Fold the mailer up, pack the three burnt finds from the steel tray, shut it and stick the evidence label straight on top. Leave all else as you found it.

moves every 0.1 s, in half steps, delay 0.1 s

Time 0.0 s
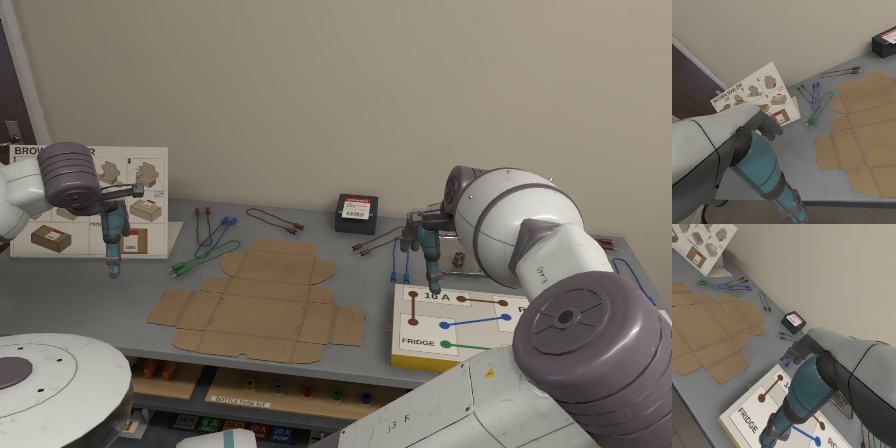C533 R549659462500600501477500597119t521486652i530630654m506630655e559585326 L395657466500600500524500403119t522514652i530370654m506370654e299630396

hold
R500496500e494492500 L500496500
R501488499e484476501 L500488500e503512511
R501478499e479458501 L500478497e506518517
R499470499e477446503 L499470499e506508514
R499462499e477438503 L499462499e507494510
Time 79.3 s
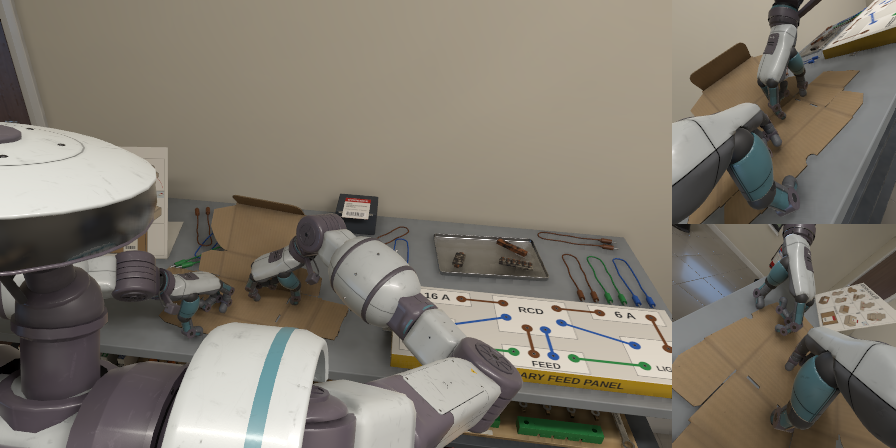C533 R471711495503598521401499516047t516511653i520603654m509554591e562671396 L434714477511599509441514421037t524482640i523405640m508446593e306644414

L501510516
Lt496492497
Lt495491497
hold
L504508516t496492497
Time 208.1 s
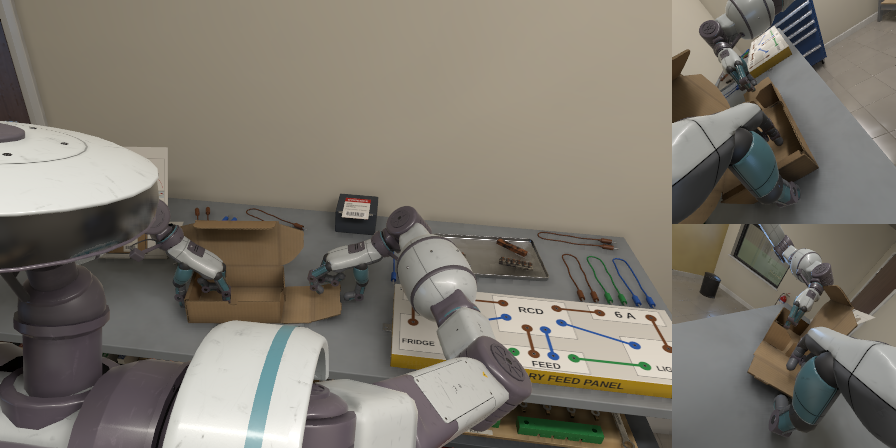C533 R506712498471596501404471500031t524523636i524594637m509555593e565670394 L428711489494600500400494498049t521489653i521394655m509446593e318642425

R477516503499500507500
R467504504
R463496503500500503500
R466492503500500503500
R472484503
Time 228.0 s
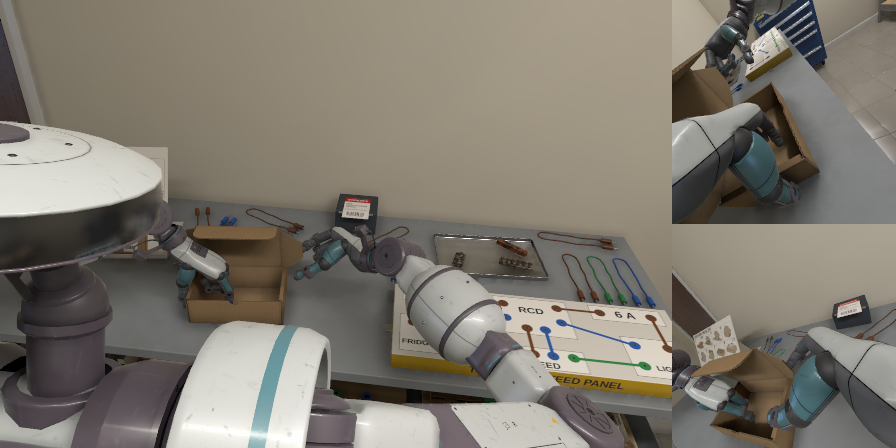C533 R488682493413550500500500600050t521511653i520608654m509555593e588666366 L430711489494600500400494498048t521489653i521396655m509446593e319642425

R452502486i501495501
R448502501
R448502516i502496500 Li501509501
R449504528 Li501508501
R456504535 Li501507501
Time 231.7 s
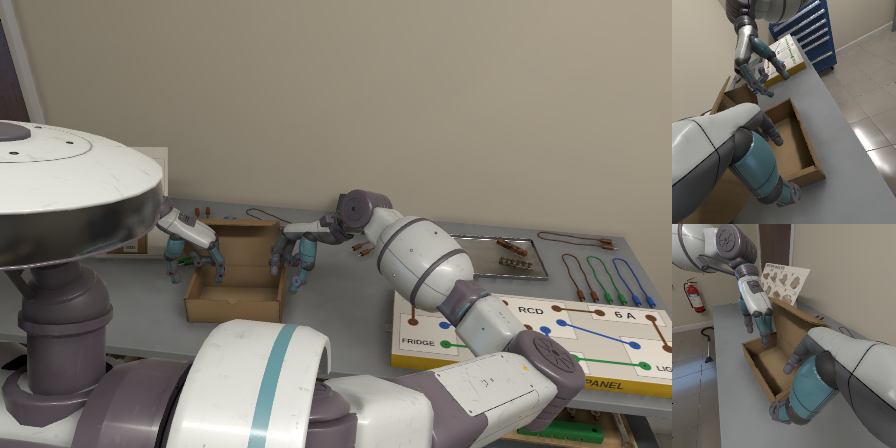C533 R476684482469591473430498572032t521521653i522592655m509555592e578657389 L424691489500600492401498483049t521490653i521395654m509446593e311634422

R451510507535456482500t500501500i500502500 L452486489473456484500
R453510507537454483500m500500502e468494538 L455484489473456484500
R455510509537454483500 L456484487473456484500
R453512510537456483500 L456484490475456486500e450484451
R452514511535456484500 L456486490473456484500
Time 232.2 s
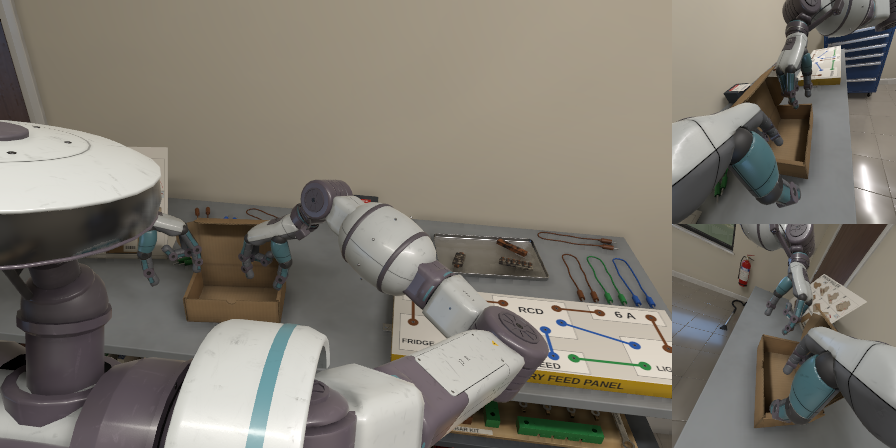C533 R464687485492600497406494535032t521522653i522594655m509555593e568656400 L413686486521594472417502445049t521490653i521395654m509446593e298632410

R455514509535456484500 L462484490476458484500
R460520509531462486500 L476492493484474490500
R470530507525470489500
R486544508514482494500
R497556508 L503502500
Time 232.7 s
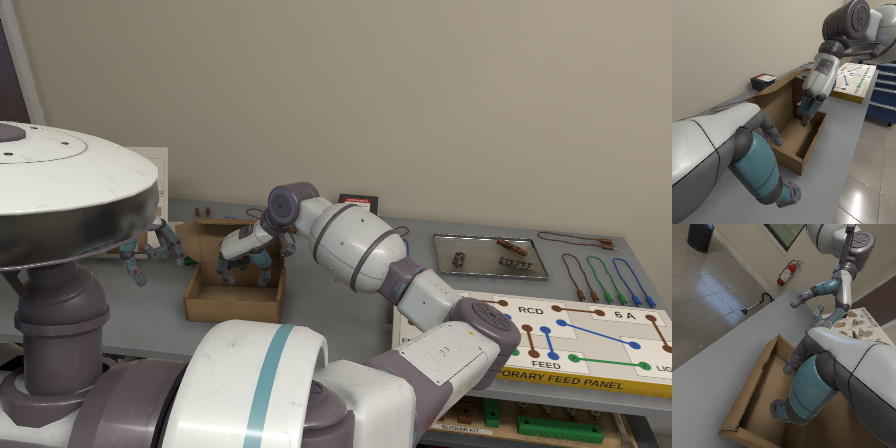C533 R455692488501598521400500504032t521522653i522594655m509555593e562657405 L408683484534588467429500429049t521490653i521395654m509446593e292631403

R500562506e494520492
R500560503
R500550503
R499548501 L500502500
R499538501
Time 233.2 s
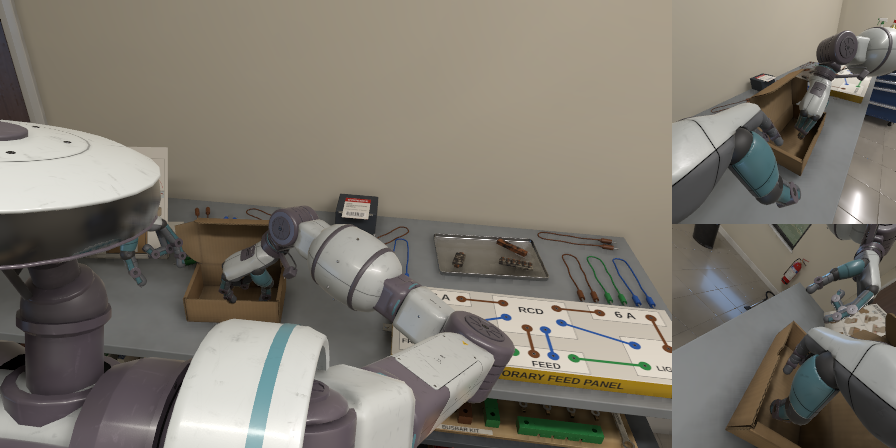C533 R455709490501598521400500503032t521522653i522594655m509555593e560664403 L408683484533588467429500429049t521490653i521395654m509446593e293631403

R501532501
R500528500
R501536499t500499500
R503538500i500501500
hold
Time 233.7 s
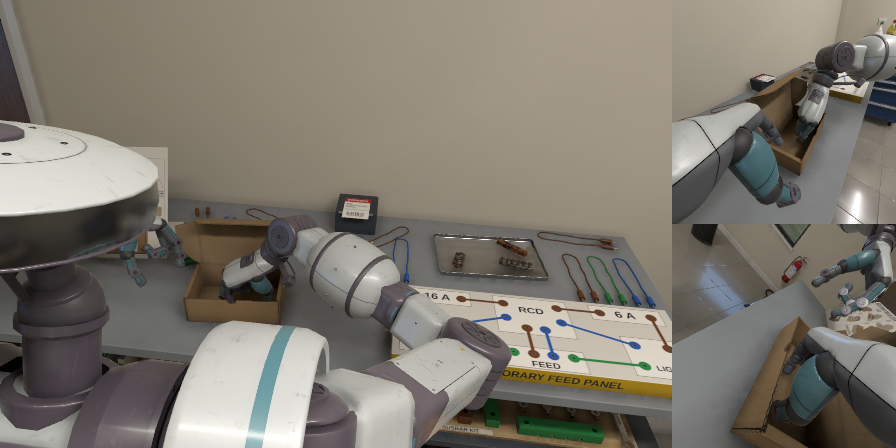C533 R455711490501597522400500504032t520522653i521594654m509555593e559665402 L408683483533588467429500429049t521490653i521395654m509446593e293631403

hold
Ri500501501
Rt502500501
hold
Ri500502501 L500502508
hold
L500502508
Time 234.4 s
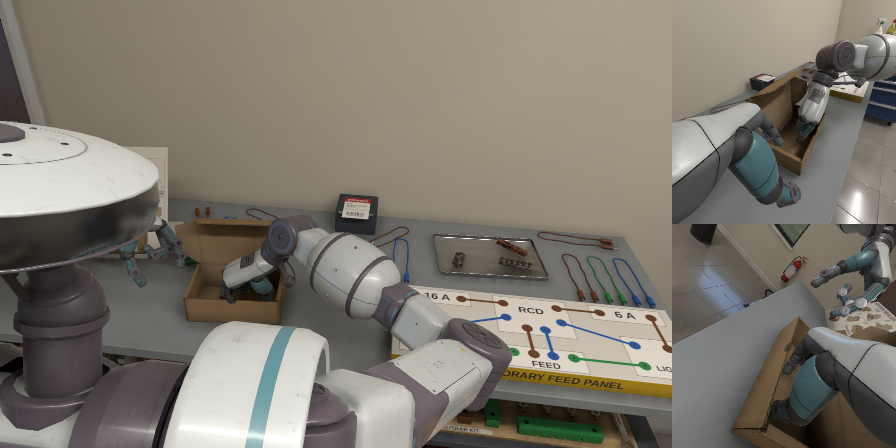C533 R455711490501597522400500504032t520522653i521593655m509555593e559665402 L408683483533588467429500429049t521490653i521395654m509446593e293631403

Rt503500501
hold
Ri500503500
hold
Le503520497
Le506534497
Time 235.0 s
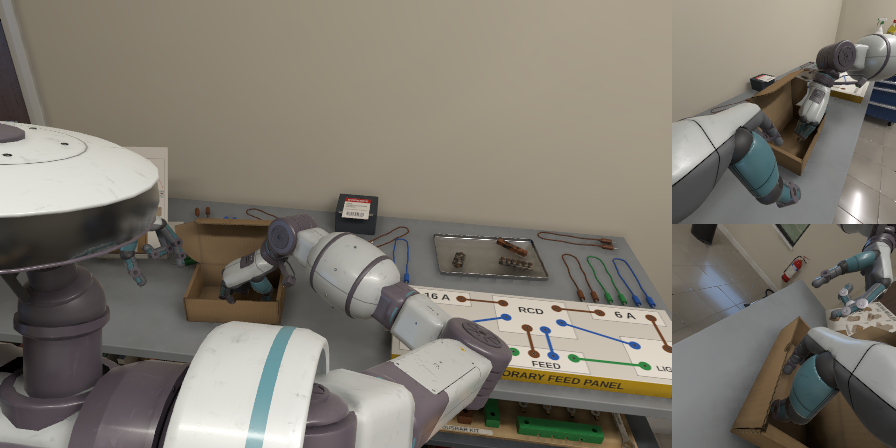C533 R455711490501597522400500504032t521522653i521594654m509555593e559665402 L408683484533588467429500429049t521490653i521395654m509446593e293631403

Rt504499501 Le506540494
Le506538494
Le508538494
Rt504499500 Le510542493
Le511542494
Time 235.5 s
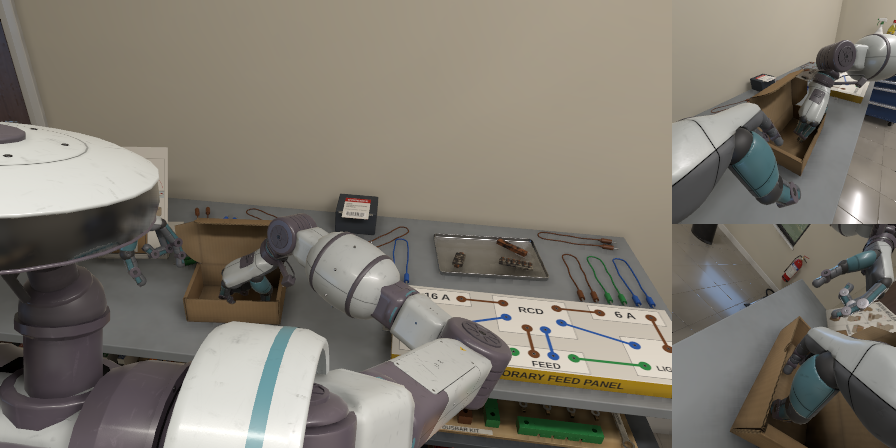C533 R455711490502597522400501504032t521522654i521594654m509555593e559665402 L408683484533588467429500429049t521490653i521395654m509446593e294641402

Ri500503501 Le511542494
Le513542496
Le514542494
hold
Rt505499501i500504501
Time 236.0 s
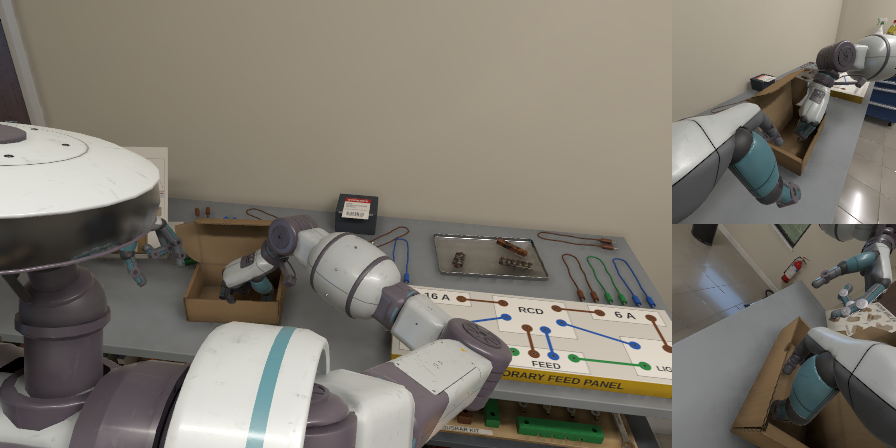C533 R455711490501597522400500503032t521522653i521594655m509555593e559665402 L408683484533588467429500429049t521490653i521395654m509446593e298653400

L500504506
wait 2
L483506511493480487500
L467508518487460473500
Rt505498500i500504500 L458508520486454466500
L460506520486454466500
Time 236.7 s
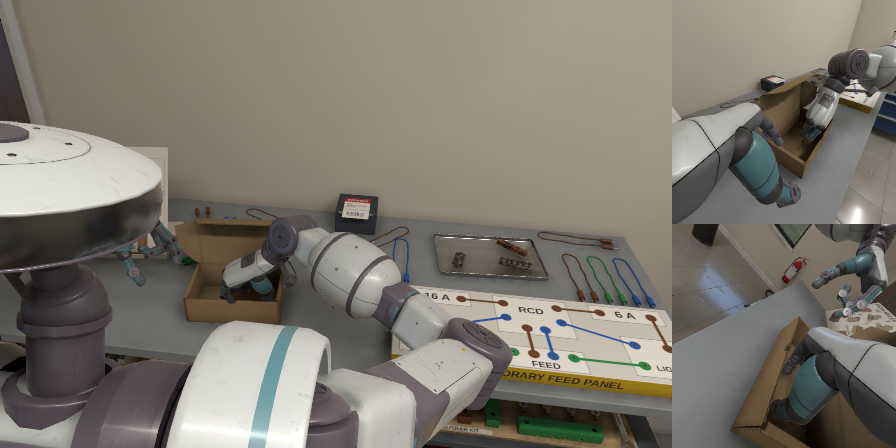C533 R455711490500597522400500503032t521522653i521594655m509555593e559665402 L405683486549581470443504418049t521490653i521395654m509446593e292653391

L466506523484454467500
Rt505499501 L469506523484454467500
Ri499505500 L470506524487454467500
L473504527487454470500
L484504541490464476500
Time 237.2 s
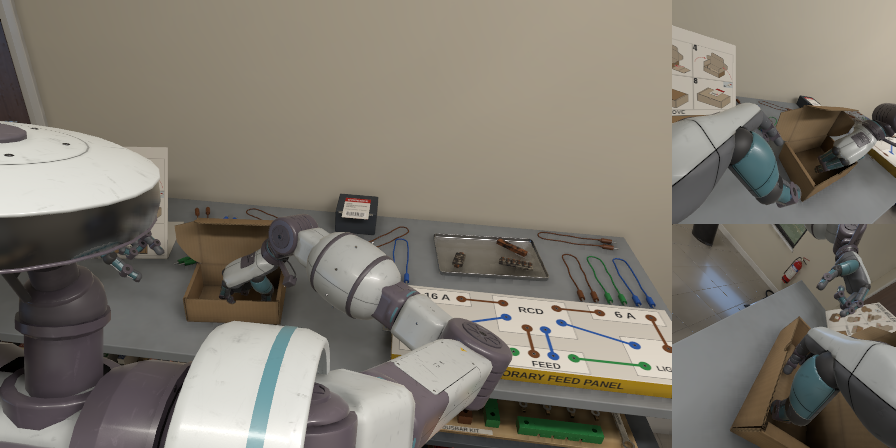C533 R455711490501597522400500503032t521522653i521594654m509555593e559665402 L397682491580559489484503401049t521490653i521395654m509446593e284651378

Ri500505501 L497504557493478484500
L514506568496490493500
Rt506498501 L527504566497496497500
L544504544
L554504517
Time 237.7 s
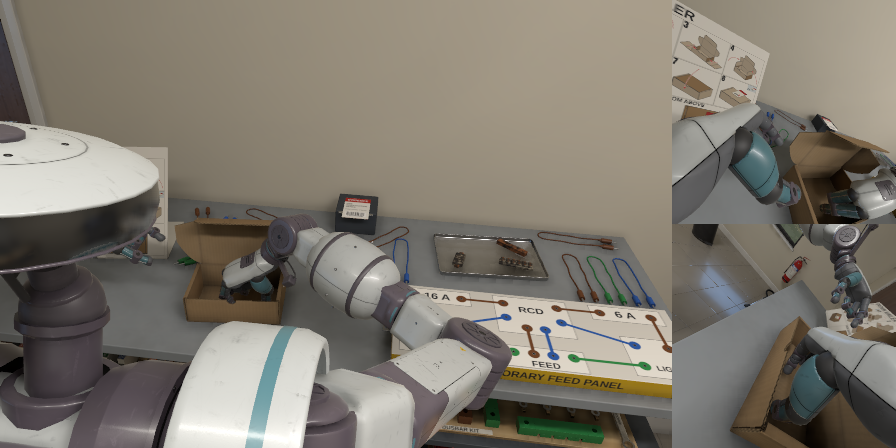C533 R455711490501597522400500503032t521522653i521594654m509555593e559665402 L400681506587550498498499400049t521490653i521395654m509446593e291658386

L549504493
L535504479
L520504466
Rt506497501 L508506458e476482473
L506504452e475478472
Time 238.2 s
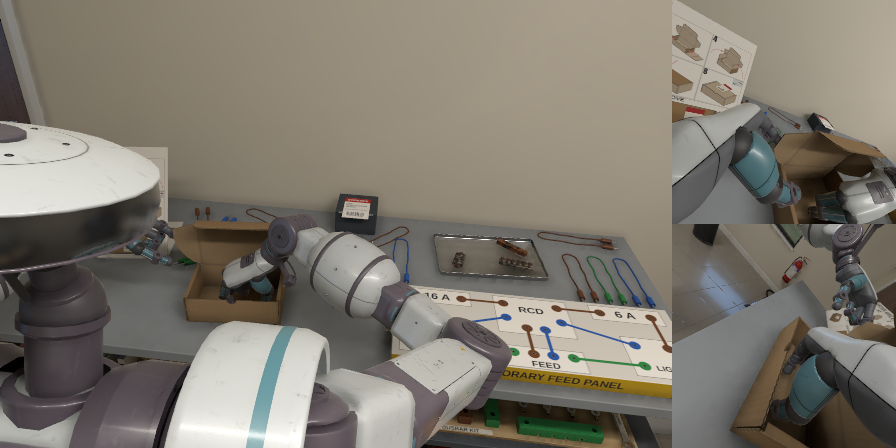C533 R455711490501597522400500503032t521522653i521594654m509555593e559665402 L410681500587550499499499400050t521490653i521394654m509446593e290657385

L510504453
L523504463i501503501
L534504472
Ri499506501 L545504486i501505501
L551504500i501505500
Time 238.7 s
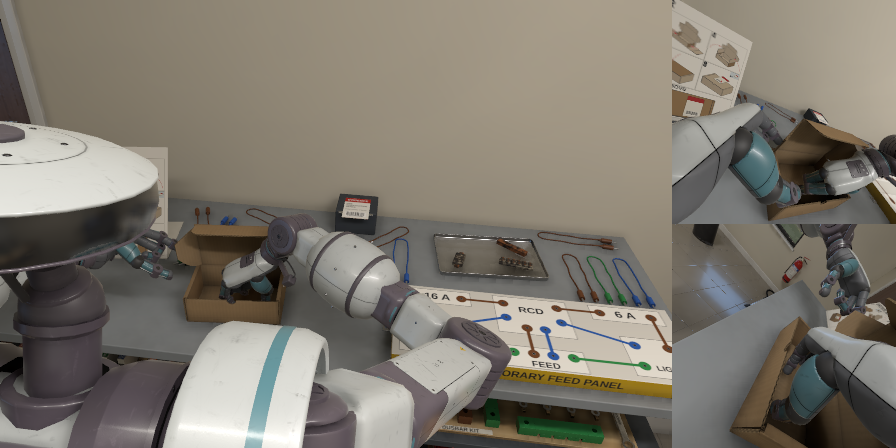C533 R455711490501597522400500503032t521522653i521594654m509555593e559665402 L415682489587550499499499400050t521490653i521392655m509446593e289658381

L552504516
Ri499507501 L551504525i501504500
L545504534i501502500
L535506538
L524504535i501499500
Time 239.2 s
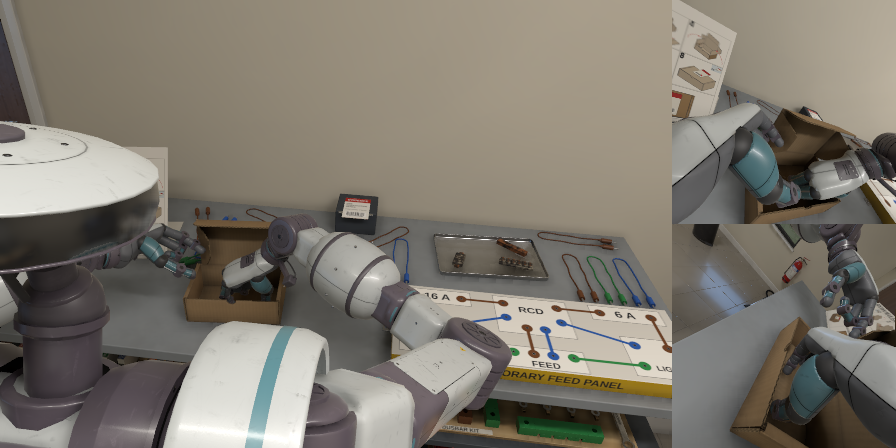C533 R455711490501597522400500503032t521522653i521594655m509555593e559665402 L427681493587550498499499400047t521490653i522398655m509446593e298667389

L511504528i500498500
Ri499507500 L499504510i500497500
Rt506496501 L484506493i500496500
L466506475i500496500
L450506465500500500500i499496500e450460456
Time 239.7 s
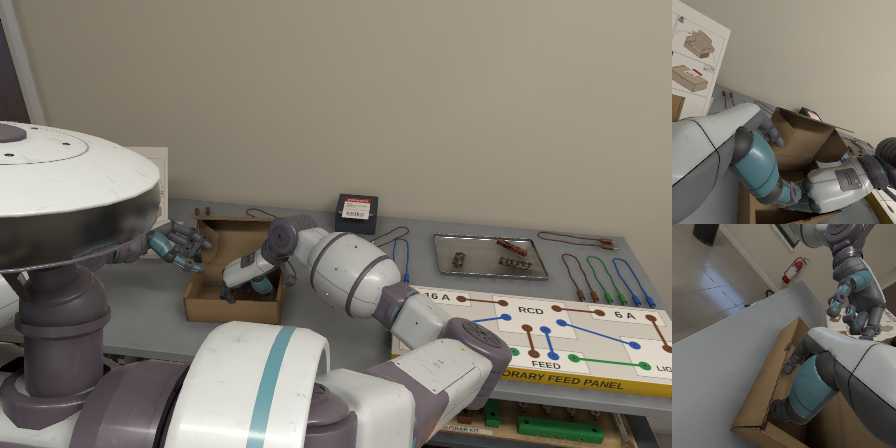C533 R455711490501597522400500503032t521522653i521594655m509555593e559665402 L427682494587550498499499400048t521490653i522397655m509446593e297666388

L435504466i499497500e442444451
L424504472e441434449
L418504477i500501500e445428451
Ri499508500 L422504485e453430456
Rt506496500 L452502494
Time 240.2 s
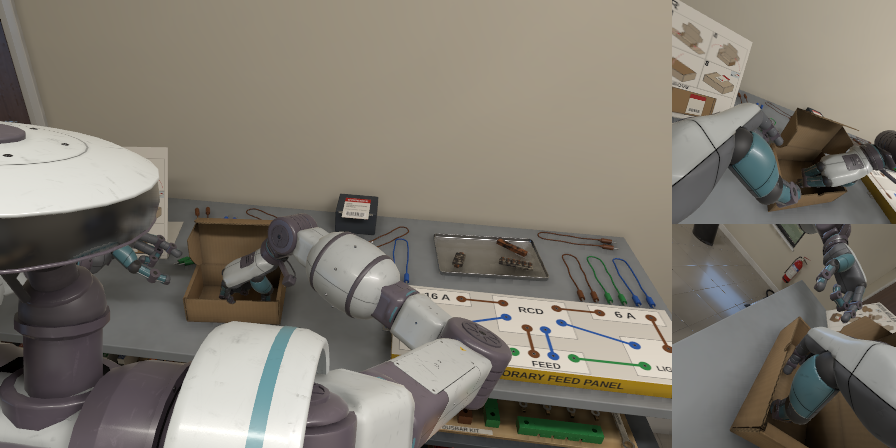C533 R455711490501597522400500503032t521522653i521594655m509555593e559665402 L408682485587550499499500400049t521490653i521394655m509446593e282649375

L484506501
hold
hold
Rt504497501i500504501 L500504506
Rt501503500i500497500m500500498
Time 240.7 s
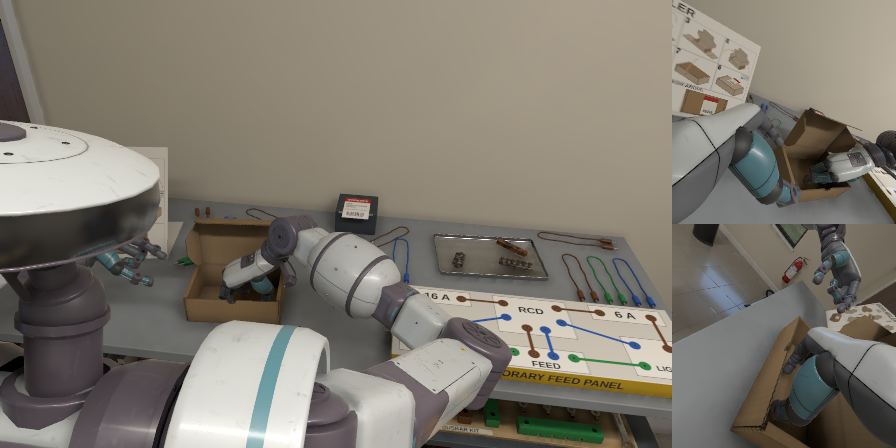C533 R455711490501597522400500503032t521522653i521595654m509555593e559665402 L404682484587550498499499400049t521490653i521395655m509446593e281647374

R501526501t501502500i500498500 L493502504503504508500
R503508500t501500500i500501500m500500499 L482500501507512524500
R503480500t501497500i500504500m500500501 L472496500510516535500
R501448499t500495500 L469494497511518540500
R503422497500502500500i500503500e513462513 L467492493511518540500
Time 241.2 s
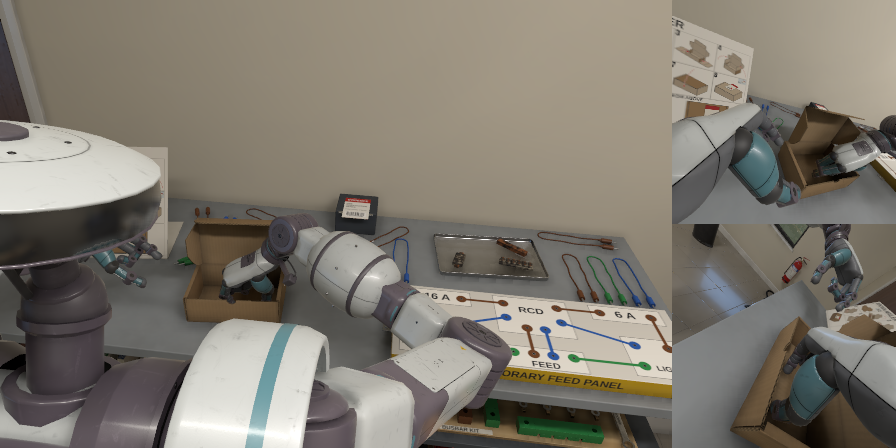C533 R455708490501598521400500503035t522521653i521596654m509555592e560663403 L399682484576565495490504401049t521490653i521395655m509446593e279642375

R508418494500504500500e517458511 L469494492510518541500
R524426493497510500500t500499501 L470496493509518540500
R549442490496518501500 L470498496510518538500
R578460487493526501500 L470500496511518540500
R599472480492532503500 L473498493510518541500
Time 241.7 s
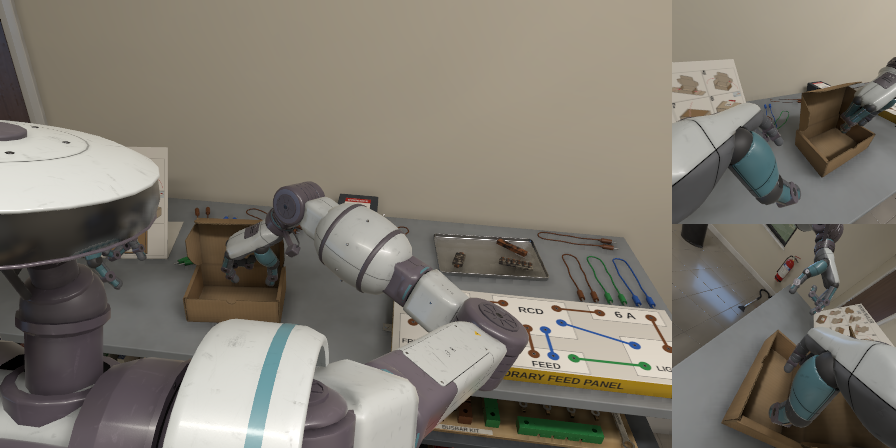C533 R463689488503598520401500514039t521517653i521598654m509555593e569655400 L389681482546588493471507405049t521490653i521395655m509446593e279636377

R612478479490534504500 L475498492510518541500
R615482479490534504500e572474431 L472500492511520540500
R615482479490534501500 L472500492510520538500
R612480479490534501500 L470500493510518538500
R586486484493526501500 L477502494509514531500
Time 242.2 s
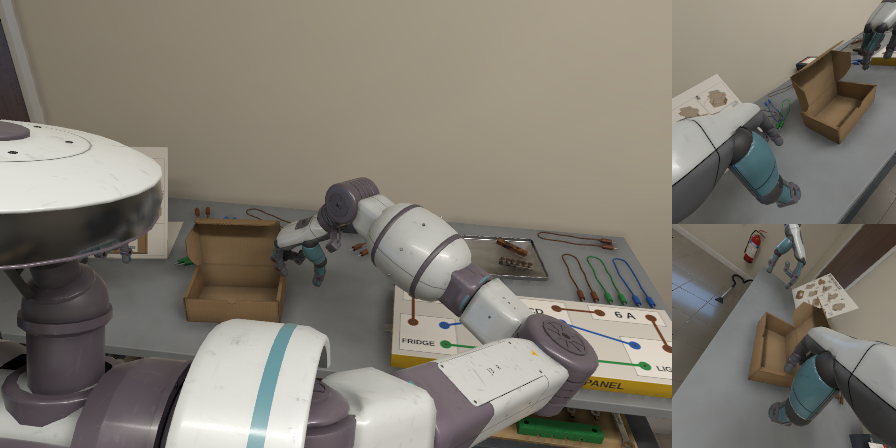C533 R490683483504599512409499541039t521517654i521598654m509555593e585649385 L380681481514599497455504411049t521490653i521395655m509446593e279634379

R542494491497512500500 L489502497503506517500
hold
R497504503499500499500
hold
hold
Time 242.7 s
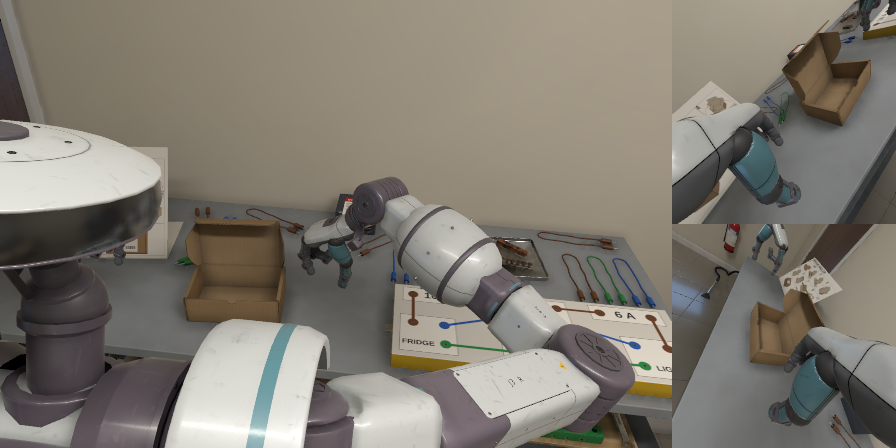C533 R501681480505600508414500552039t521517654i521598654m509555593e590647378 L377681480500600500449500414049t521490653i521395655m509446593e280634380

hold
R500500497 L503500494
R499500496 L503502494
hold
hold
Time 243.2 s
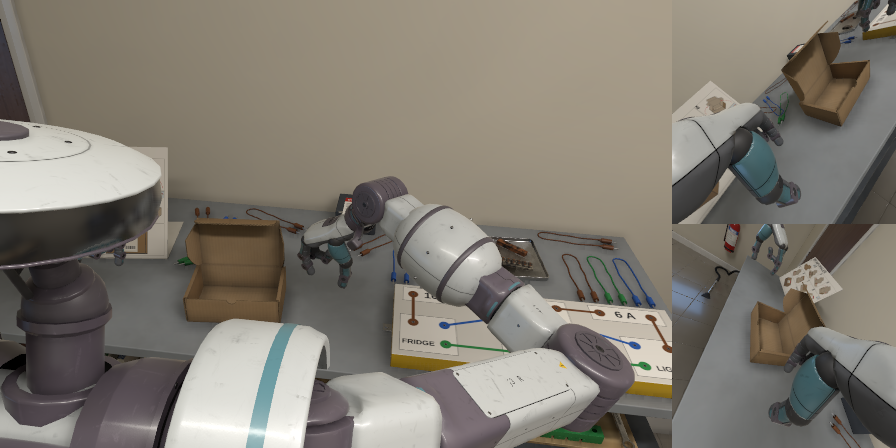C533 R502680480505600508414500552039t521517654i521598654m509555593e590647378 L377681479500600500449500414049t521490653i521395655m509446593e280634380

hold
hold
B502496503
L499500499 B505491507
B507485511
B510480515
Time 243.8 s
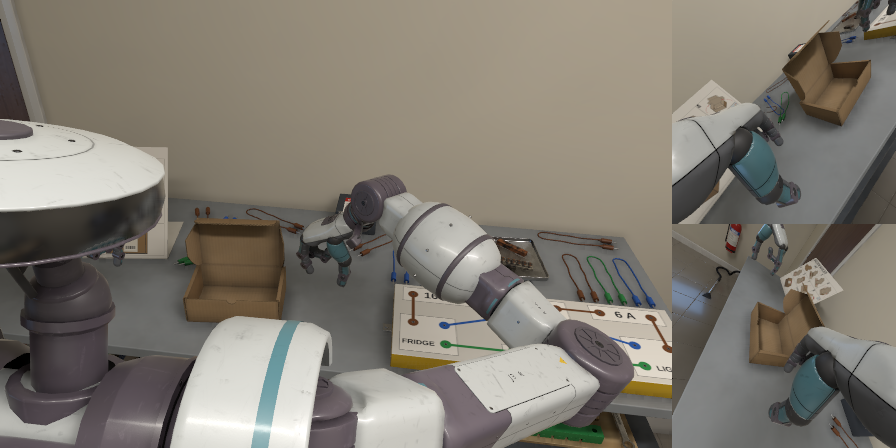C533 R501680482505600508414500550039t521517654i521598654m509555593e593647382 L377681479500600500451500413049t521490653i521395655m509446593e282634378

B512475519
B515471522
B516468524
B517466526
B518464527
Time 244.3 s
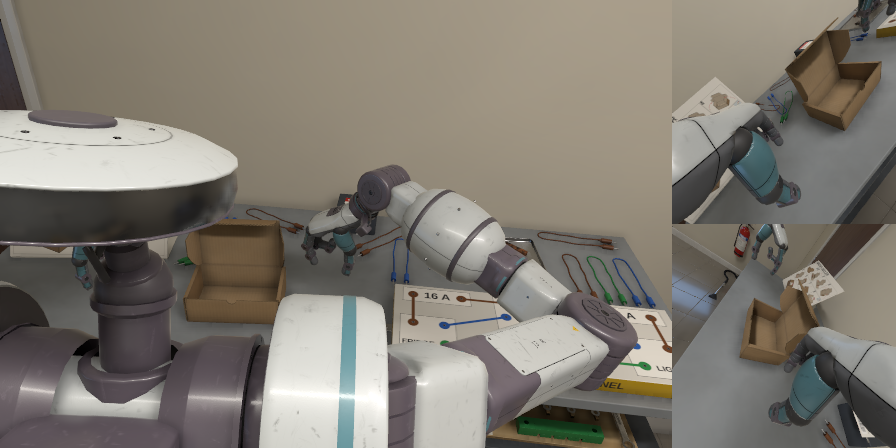C533 R504681493504600508410500543039t521517654i521598654m509555593e603647400 L380681480500600500458500409049t521490653i521395655m509446593e293634371

B519464527
B519465527
B518466526
B516468525
B514471522
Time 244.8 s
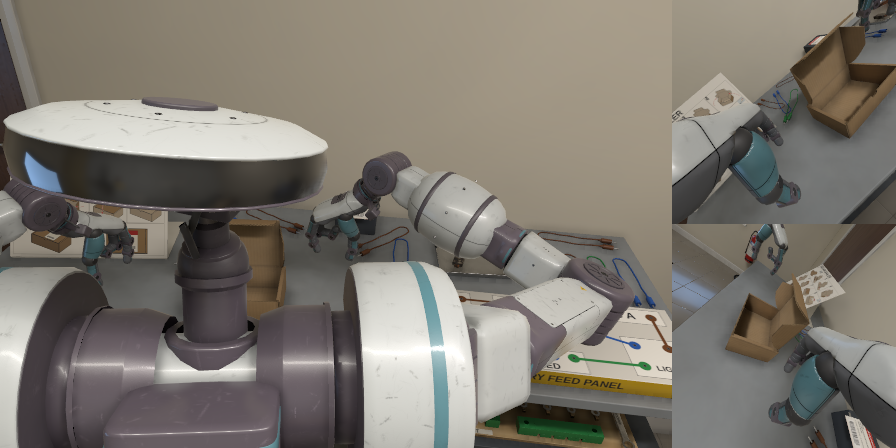C533 R505681507503600508406500534039t521517654i521598654m509555593e613647424 L384681481500600500467500406049t521490653i521395655m509446593e308634364

B512475519
B510480515
R499500499 B508485512
B505490508
hold
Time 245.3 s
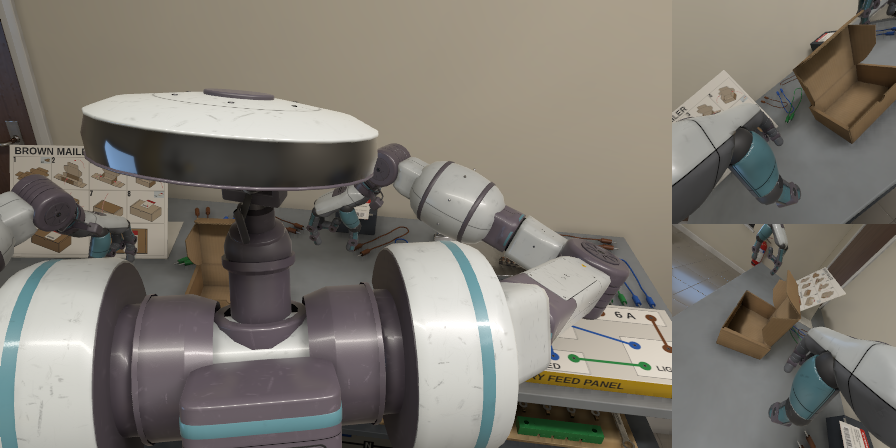C533 R506681514503600508404500529039t521517654i521598654m509555593e617647437 L385681482500600500472500404049t521490653i521395655m509446593e316634361

hold
hold
hold
hold
hold
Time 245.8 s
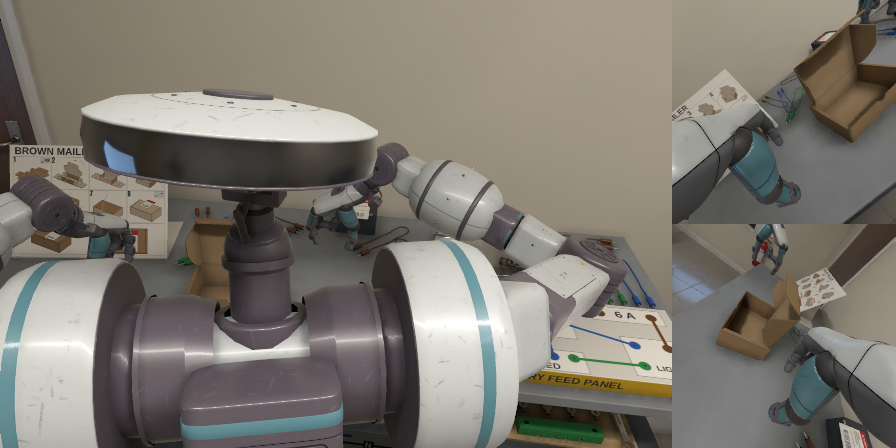C533 R505681513503600509404500528039t521517654i521598654m509555593e617647437 L385681482500600500472500404049t521490653i521395655m509446593e316634361

hold
hold
hold
Ri500502501
Rt500494501i500509502
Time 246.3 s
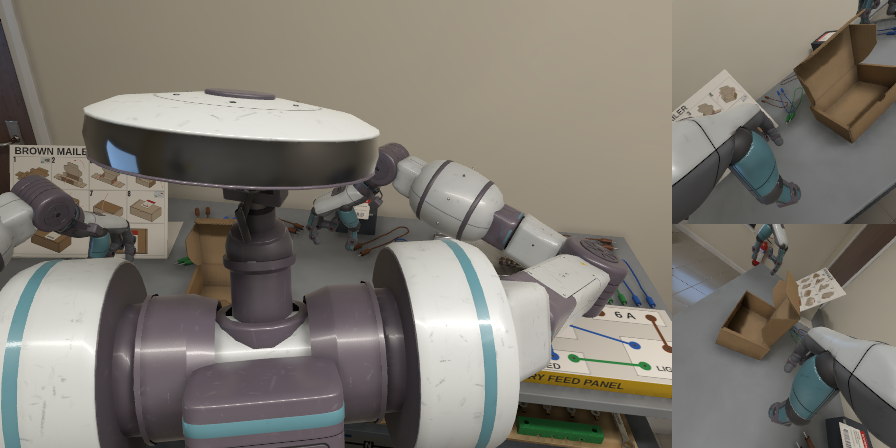C533 R505681513503600509404500528039t521517654i521598654m509555593e617647437 L385681482500600500472500404049t521490653i521395655m509446593e316634361

Rt500483501i500519501
Rt500478500i500521499
Rt500477497i500521496
Ri500512497
hold
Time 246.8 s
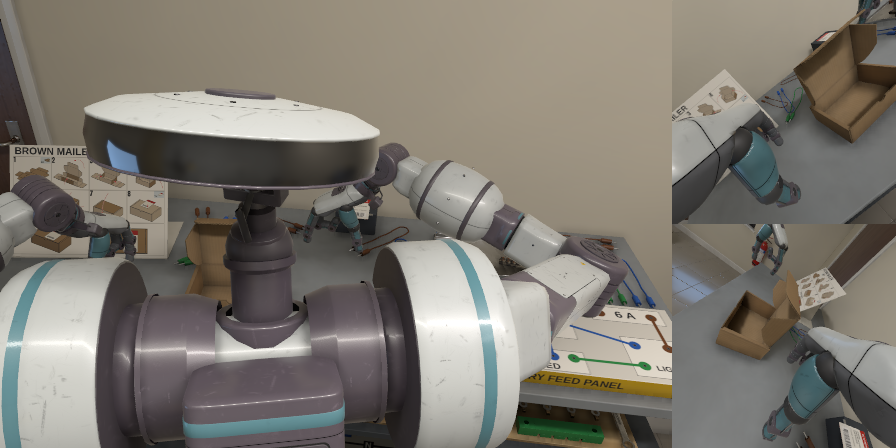C533 R505681513503600509404500528082t521489652i521628653m509555593e617647437 L385681482500600500472500404049t521490653i521395655m509446593e316634361

hold
hold
hold
R551508523500502500500t500508502i500491502
R600518544500504500500t500511502i500488502
R627522554t500513501i500487501
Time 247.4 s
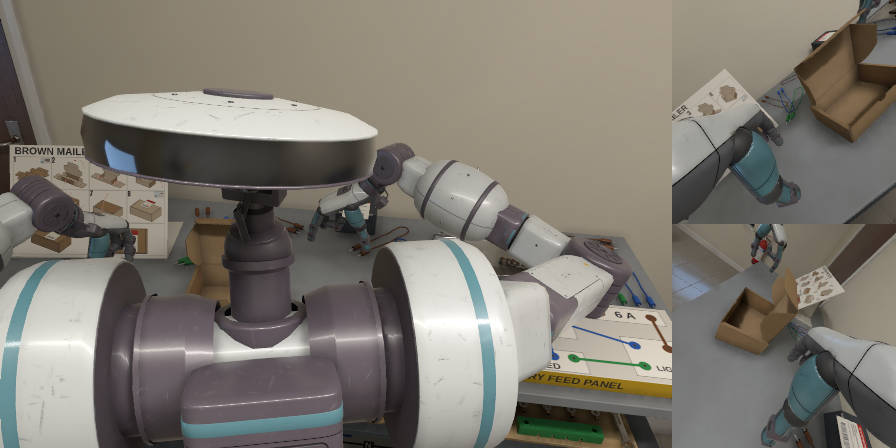C533 R512682517503600509404501529078t521491653i521624654m509555593e619647436 L385681482500600500472500404049t521490653i521395655m509446593e316634361

R627522554500504500500t500512500i500489500
R623522555500504500500t500510500i500490500e531482472
R619522554500504500500t500509500i500490498
R619518554501504499500t500508498i500489492
R622522551501504499500t501510492i502490487
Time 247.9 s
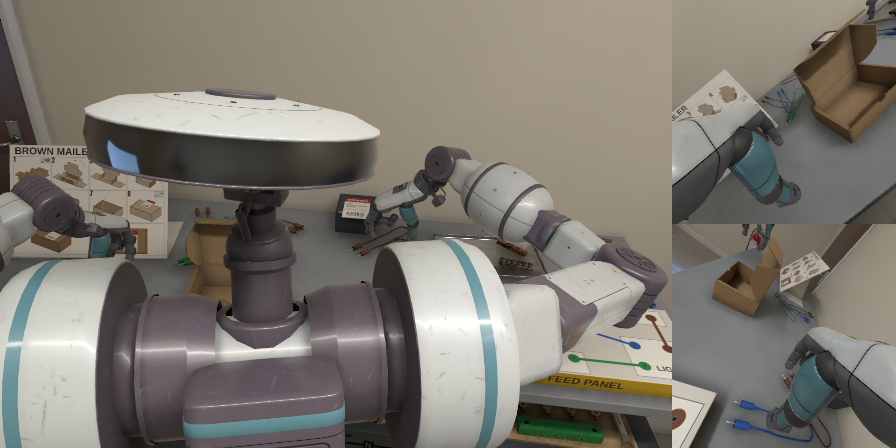C533 R545688531502600508405500532051t521509653i521604653m509555593e628643427 L385681482500600500472500404049t521490653i521395655m509446593e316634361

R623522552500506500500t502510486i503491484
R623522552499506499500t503510482i502497492
R622520554500504497500t501504490i501498495e494494511
R620520555500504497500t500503495i500498498e489492517
R619520554501504499500t500501498i500499498e482496524
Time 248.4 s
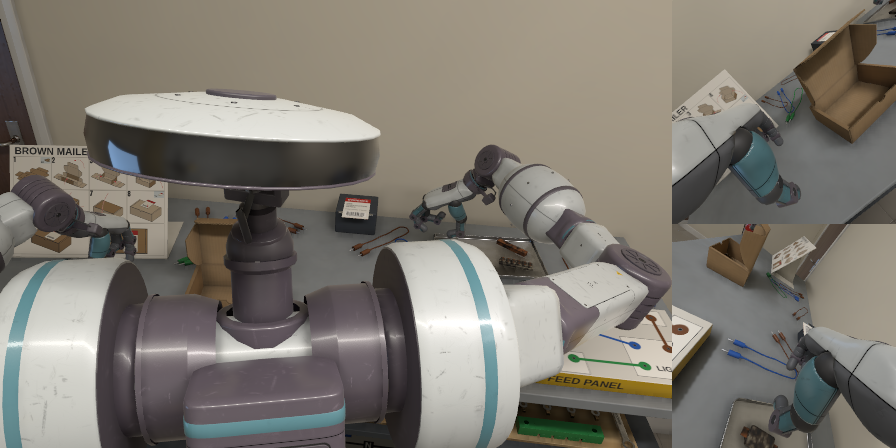C533 R582694546502600508407499537030t524523635i524593636m509555593e628643427 L385681482500600500472500404049t521490653i521395655m509446593e316634361

R610520551501504499500e476498530
R571514531
hold
hold
hold
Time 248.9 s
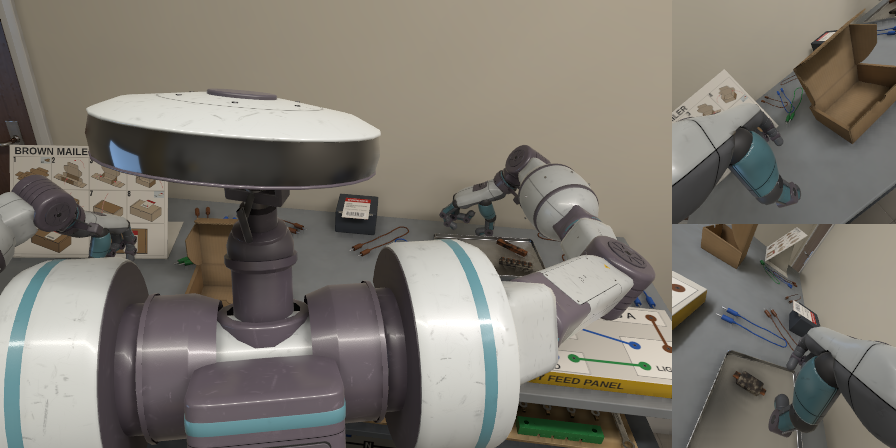C533 R597697553503600508408499538029t524524634i524593635m509555593e624643431 L385681482500600500472500404049t521490653i521395655m509446593e316634361

hold
R501500501
R500504500
R493524484
R487546467
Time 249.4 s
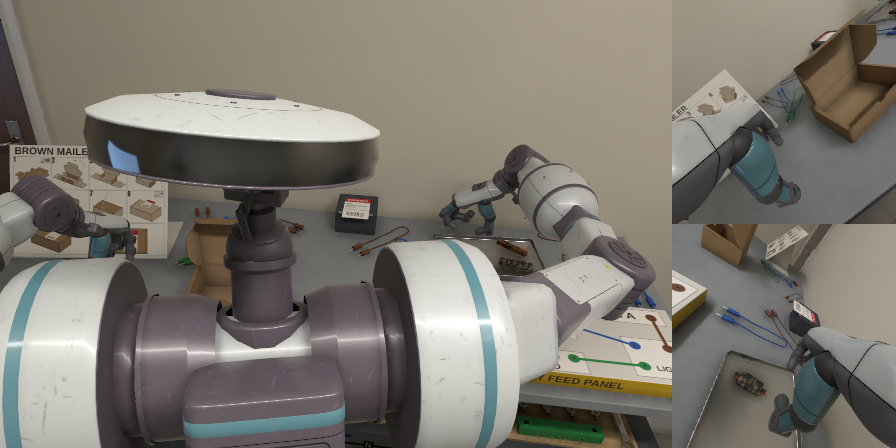C533 R597698551503600508408500538029t524524634i524593635m509555593e625643430 L385681482500600500472500404049t521490653i521395655m509446593e316634361

R486556460
R487556465500500500500
R491550477
R494540492
R499530499
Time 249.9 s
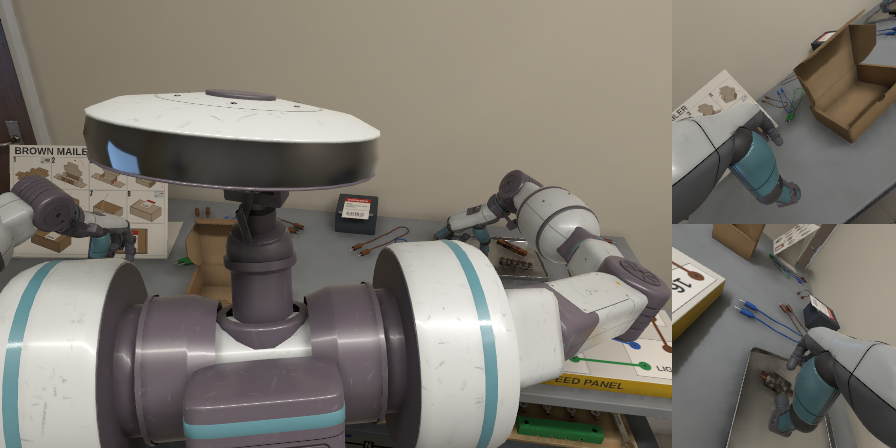C533 R594712544504600508408500538029t524524634i524593635m509555593e628649423 L385681482500600500472500404049t521490653i521395655m509446593e316634361

R501524499
R506518497
R510514496
hold
hold
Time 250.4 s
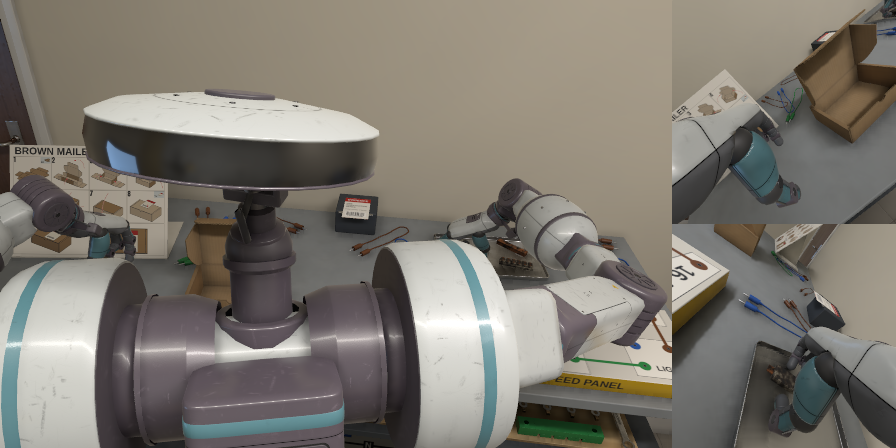C533 R595715544503600508408500538030t524524634i524593635m509555593e628650423 L385681481500600500472500404049t521490653i521395655m509446593e316634361

hold
hold
hold
R507506499
R511504497i500499501
R514504494
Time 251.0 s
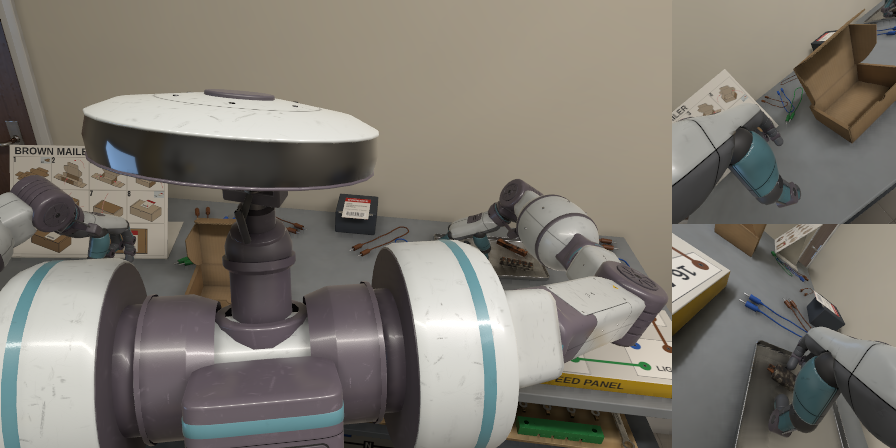C533 R596716543503600508408500538030t524524634i524593634m509555593e628650423 L385681482500600500472500404049t521490653i521395655m509446593e316634361

R513504496
R508504497
hold
Ri500500502
hold
hold
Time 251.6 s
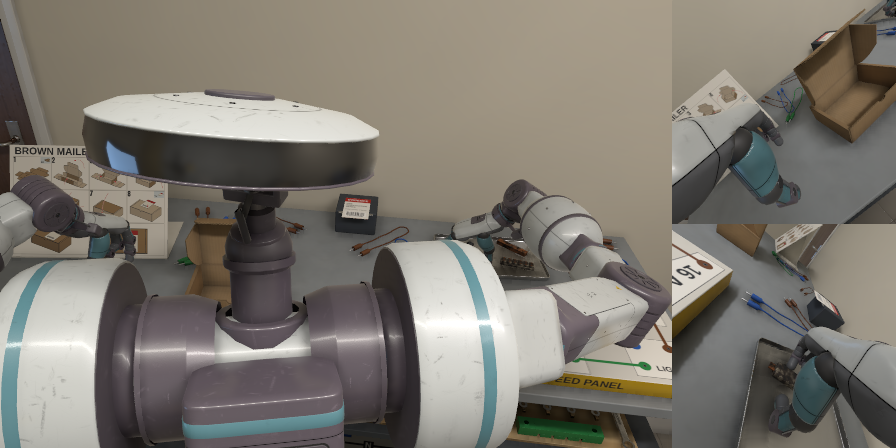C533 R598715543503600508408500538029t524524634i525592635m509555593e629650422 L385681482500600500472500404049t521490653i521395655m509446593e316634361

Rt500502500i500497500
Rt500504500i501496500
hold
Rt500505500i501495500
Ri500495500
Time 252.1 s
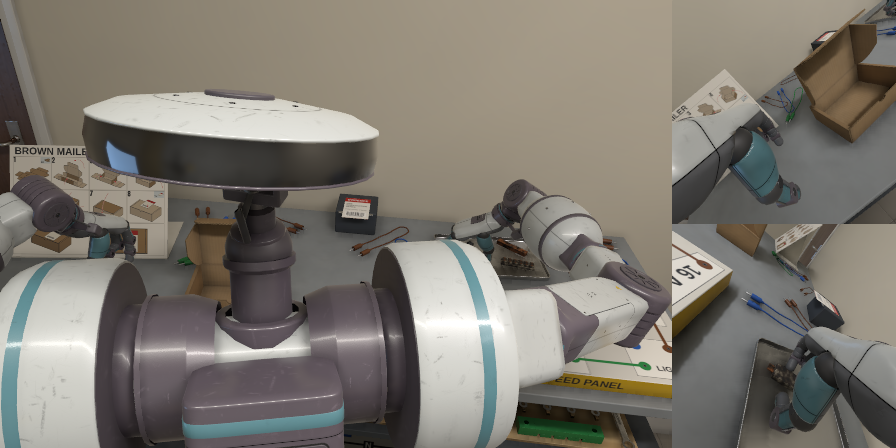C533 R598715543503600508408500538023t524528634i525588635m509555593e629650422 L385681482500600500472500404049t521490653i521395655m509446593e316634361

Ri500495500
Rt499502500i500496501
Rt500502500i501496501
Rt500503500i501496501
Rt500503500i500496501
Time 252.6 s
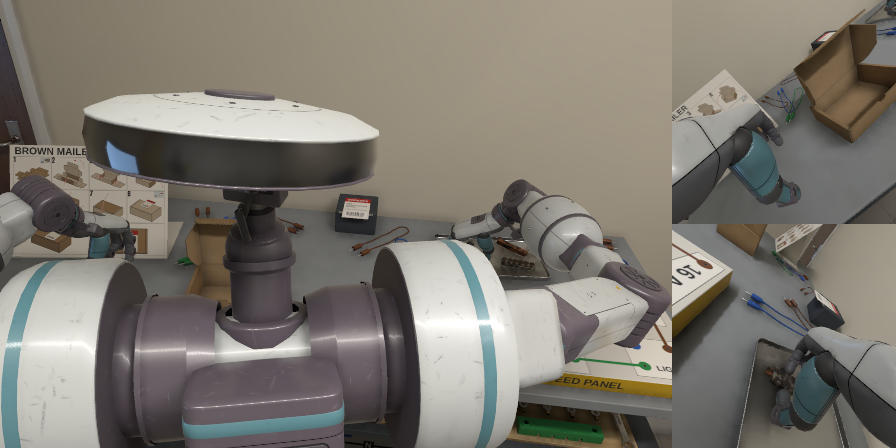C533 R598716543503600508408500538016t524532634i526581635m509555593e629650422 L385681482500600500472500404049t521490653i521395655m509446593e316634361

Rt500504499i500496500
Rt500500499i499500500
Rt500502498i500498499m500500498
Rt501504498i501496498m500499496
R500500500t501505498i501495498
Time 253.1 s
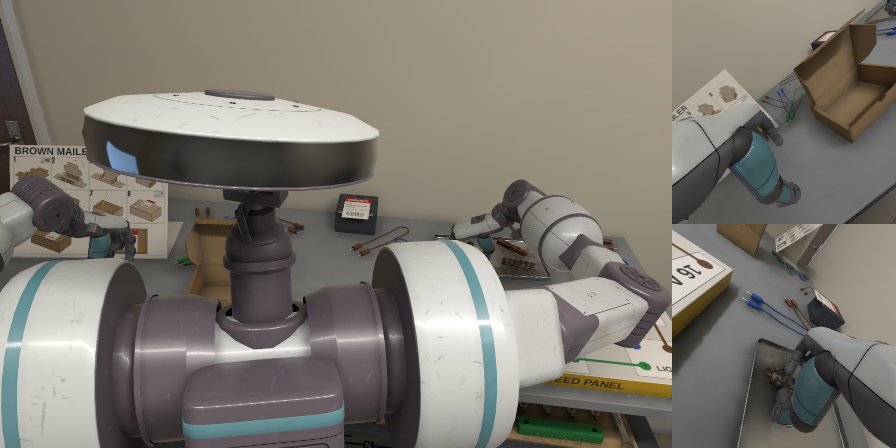C533 R598716543503600508408500538012t524535633i526579634m509555591e629650422 L385681482500600500472500404049t521490653i521395655m509446593e316634361

R500494500t500505499i501494499m500500496e503488500
R500484500m500500496
R501474501i501494498m500500496
R501468499m500500496
R500454500
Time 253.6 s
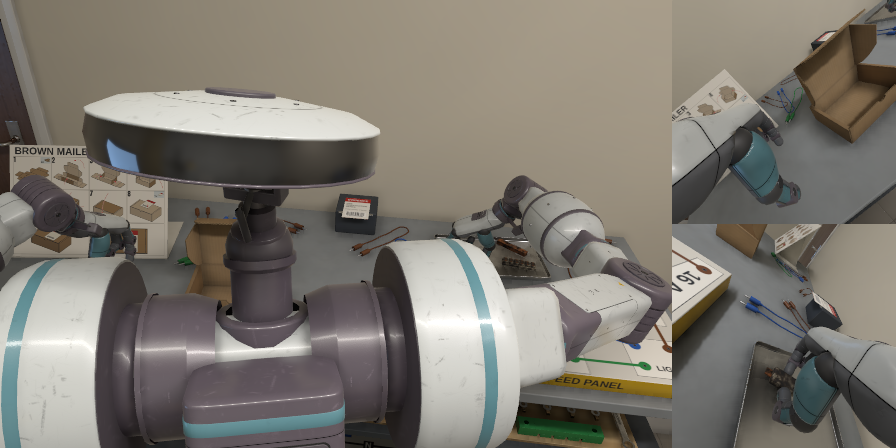C533 R598712543503600508408500538011t524535633i526578635m509554585e630648422 L385681482500600500472500404049t521490653i521395655m509446593e316634361

R500442500t501505498m500500496
R500430500
R500434500m500501497
R500462500
R500490500
